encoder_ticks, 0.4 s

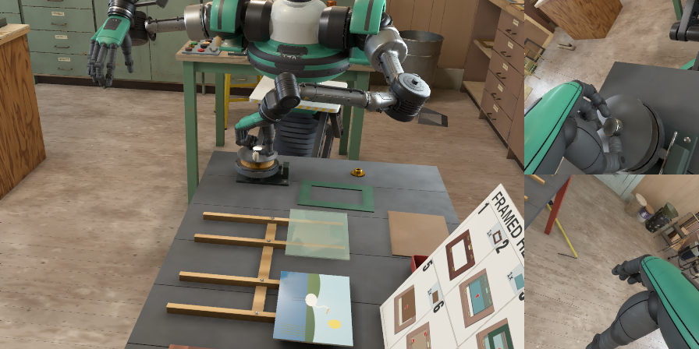R joints 55 75 -19 116 -107 88 -150, 489 -348 244, 0 0 -100, 100 0 0, 96, tips 15 -12 123, 21 106 124, 4 106 125, -13 107 122, -28 104 102. L joints 74 29 -66 91 101 -82 -60, 450 -1 67, -1 0 -100, 45 90 0, 17, tips 17 -25 107, 17 -70 108, 6 -43 74, -10 -40 65, -22 -39 59. Torso joints 217. Base. Camera 1649 354 644, -86 -24 -45, -28 96 3
2674,2905,1834,3368,829,3051,339,96,15,-12,123,21,106,124,4,106,125,-13,107,122,-28,104,102,2893,2374,1294,3080,3192,1110,1367,17,17,-25,107,17,-70,108,6,-43,74,-10,-40,65,-22,-39,59,217,0,0,2048

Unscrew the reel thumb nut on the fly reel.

2674,2905,1834,3367,829,3050,338,96,15,-12,123,21,106,124,4,106,125,-13,107,122,-28,104,102,2902,2348,1293,3041,3210,1064,1294,16,17,-25,107,17,-69,108,6,-43,75,-10,-40,66,-21,-39,59,217,0,0,2048
